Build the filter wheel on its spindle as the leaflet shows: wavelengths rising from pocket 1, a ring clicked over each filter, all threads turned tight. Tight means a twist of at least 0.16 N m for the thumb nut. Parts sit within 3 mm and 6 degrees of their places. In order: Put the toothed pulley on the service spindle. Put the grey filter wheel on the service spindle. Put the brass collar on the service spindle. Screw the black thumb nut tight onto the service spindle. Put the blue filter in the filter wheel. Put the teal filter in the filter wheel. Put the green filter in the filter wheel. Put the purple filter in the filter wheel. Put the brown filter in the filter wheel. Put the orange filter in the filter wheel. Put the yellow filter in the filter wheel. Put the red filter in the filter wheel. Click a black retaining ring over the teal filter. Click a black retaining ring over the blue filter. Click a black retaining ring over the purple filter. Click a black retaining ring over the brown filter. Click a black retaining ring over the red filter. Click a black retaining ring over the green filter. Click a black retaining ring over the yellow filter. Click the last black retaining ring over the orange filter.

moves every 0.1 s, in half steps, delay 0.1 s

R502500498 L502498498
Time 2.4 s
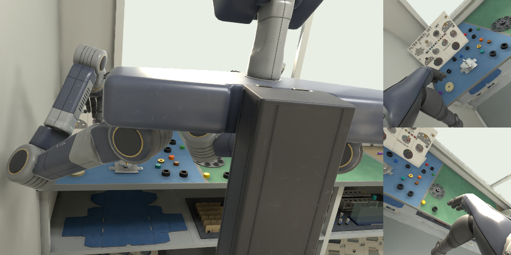C519 R552580514500600500488500599096t515488623i521606624m504606625r487607622l472604602e516571441 L438586494500600500512500401096t515512623i521394624m504394625r487393622l472396602e418594424

Lm500502500
Li498500500m500519499r500511501l500502501
Li496500500m500544485r500542494l502524507
Li495500500m501555462r502563467l506554496
Lm502540457r503550448l507561468
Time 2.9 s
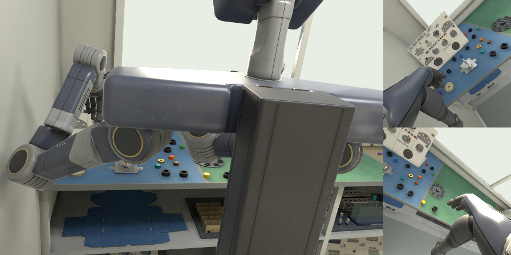C519 R552581514500600500488500599096t515488623i521606624m504606625r487607622l472604602e516571441 L438586494500600500512500401080t515512623i517394624m504440609r488438613l474424609e418594424

Li498500500m502517470l505538455
Lm501504488l501511465
Lm500501494l500500486
Lt500499500i500501500m500500495r500499495l500498494
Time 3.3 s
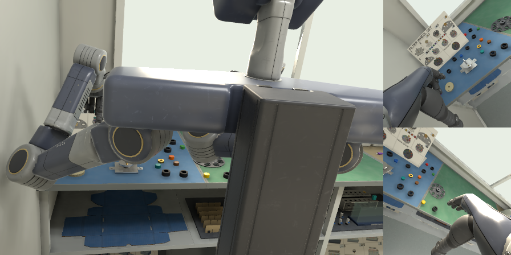C519 R552581514500600500488500599096t515488623i521606624m504606625r487607622l472604602e516571441 L438586494500600500512500401072t515512623i515395624m506457578r490461570l478462563e418594424

L497508504500496500500t500491501i500509501e497500493
L492522513500488500500t500492502i500508502e494498483
L480540525500480500500t500479503i500520503m500500497r500500497l500500497e498506484
L470556538502474502500t500496501i500504501m500500499r500500499l500500499e509520491
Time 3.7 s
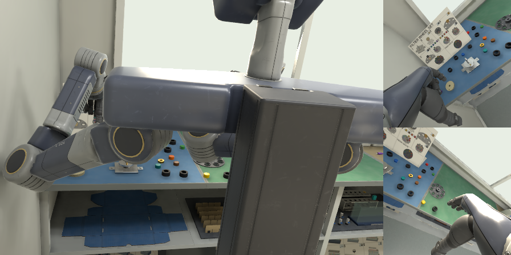C519 R552580514500600500488500599096t515488623i521606624m504606625r487607622l472604602e516571441 L436591497500600500521500402055t515501625i515406626m506456574r490460566l478461559e418594422

L465568547502466502500t500485501i500515501m500500499r500500498l500500499e518528501
L459576555500462500500t500505498i500494498m500500502r500500501l501500501e521530507
L457582556500460500500t500496500i500504500m500500501r499500500l501500500e522528513
L455584558502458502500t501482498i501518498m500500497r500500498l500500498e531532523
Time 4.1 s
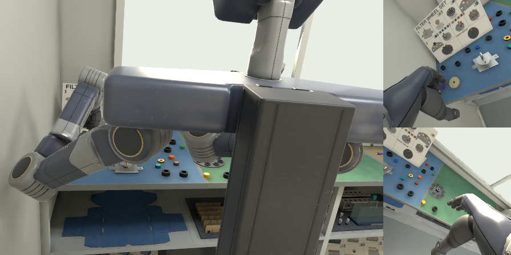C519 R552581514500600500488500599096t515488623i521606624m504606625r487607622l472604602e516571441 L426607509501600499546499411047t515496625i515411626m506456574r490460565l479461559e422600423

L455584558502458502500t500505499i500495499m500500501r500500501l500500501
L457584556502458500500m500500501
L455584556502458502500
L455584558500460502500
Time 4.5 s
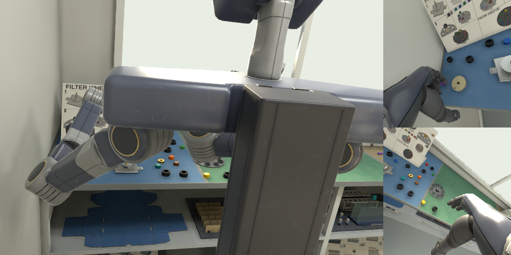C519 R552581514500600500488500599096t515488623i521606624m504606625r487607622l472604602e516571441 L416626522500600500571500430052t515499625i515407625m506457574r490460566l479461560e428604430

L459578555500462502500
L465568547502466502500
L475554535504474501500
R503498496 L485540522502482500500e510490528
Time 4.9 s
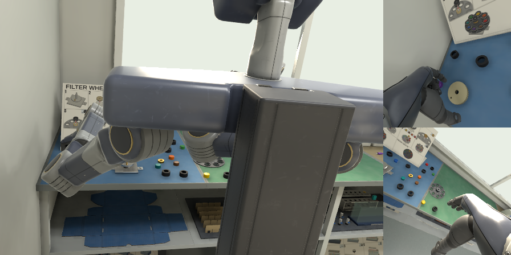C519 R552581514500600500488500599096t515488623i521606624m504606625r487607622l472604602e516571441 L408642532500600499586499449054t515501624i515406625m506456574r490460566l479461560e433603440

L493524509502490502500
L500508502
L502500498
hold
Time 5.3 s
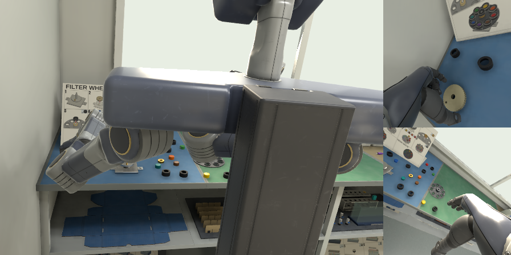C519 R551580513500600500488500599096t515488623i521606624m504606625r487607622l472604602e516571441 L406645534500600500588500453054t515501624i515406625m506456574r490460566l479461560e434602442

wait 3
L505496497
hold
hold
Lt500499500i500501500
L500510498t500494500i500506500
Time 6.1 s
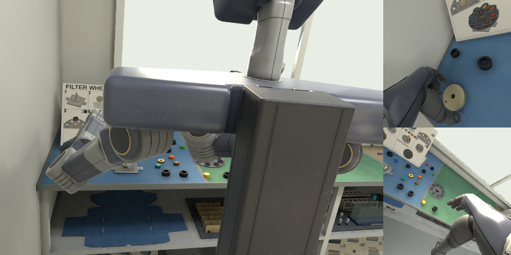C519 R552580514500600500488500599096t515488623i521606624m504606625r487607622l472604602e516571441 L407645533499600500588500453054t515501624i515406625m506456574r490460566l479461560e434603442

L500522498
L500524498500500498500t500495500i500506500
L502518498t500495500i500506500
L502508498t500495500i500506500
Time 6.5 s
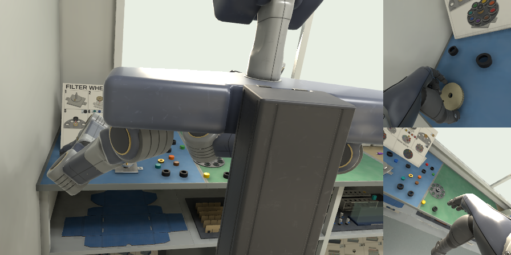C519 R552580514500600500488500599096t515488623i521606624m504606625r487607622l472604602e516571441 L406650533500600500588500453045t515495624i515413625m506456574r490460566l479461560e435604441

Lt500495500i500506500
Lt499500500i500501500
Lt500494500i501508500m500500499r500500499l500500499
Lt500487500i501514500m500500497r500500497l500500497
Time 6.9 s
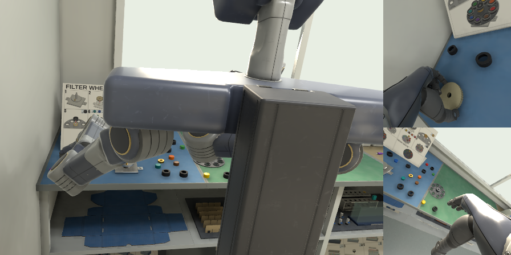C519 R552580513500600500488500599096t515488623i521606624m504606625r487607622l472604602e516571441 L406650534500600500588500453042t515492624i515415625m506456574r490460566l479461560e435604441

Lt501482499i502519499l501500497
Lm500500497r500500497
L503498496t501483498i501519498m500500497r500500497l501499498
L505480497m500500497l501500498
